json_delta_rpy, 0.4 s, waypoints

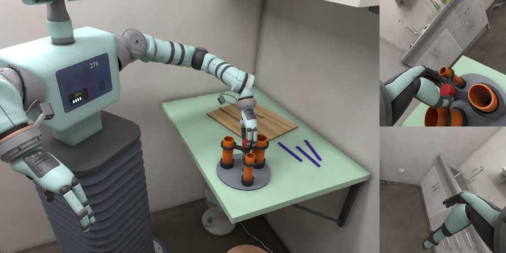R 444 -343 358, 0 0 -100, 100 0 0, 81, tips 13 -10 103, 18 89 104, 3 90 105. L 500 287 135, -1 -1 -100, -77 64 0, 24, tips 13 -22 104, 20 -59 105, 5 -58 105. Base. Camera 790 -503 721, -47 70 -54, 84 55 -1

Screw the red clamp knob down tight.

{"right": {"position": {"x": -0.1, "y": 0.1, "z": 0.4}, "rotation": {"roll": 0.0, "pitch": -0.1, "yaw": 0.0}}, "left": {"position": {"x": 0.9, "y": 0.0, "z": 0.5}, "rotation": {"roll": -0.4, "pitch": -1.1, "yaw": -46.7}, "grip": 0.12, "thumb": {"thumb_x": 0.6, "thumb_y": -11.2, "thumb_z": -2.3}, "index": {"index_x": -0.9, "index_y": 6.2, "index_z": -1.6}, "middle": {"middle_x": -0.1, "middle_y": 5.4, "middle_z": -1.6}}}
